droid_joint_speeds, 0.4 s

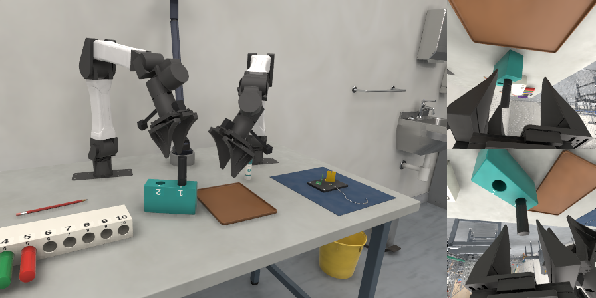R joints 33 -2 99 51 89 -6, 358 -111 164, 43 30 -85, -62 79 -4, 48. L joints 30 18 88 50 63 -51, 403 43 116, 8 -58 -81, 100 7 5, 75. Camera 1154 -266 421, -89 34 -29, 34 94 5

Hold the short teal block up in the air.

[0.01, 0.04, 0.00, -0.04, 0.01, 0.02, 0.36, -0.02, 0.04, -0.06, 0.08, -0.02, -0.11, 0.00]
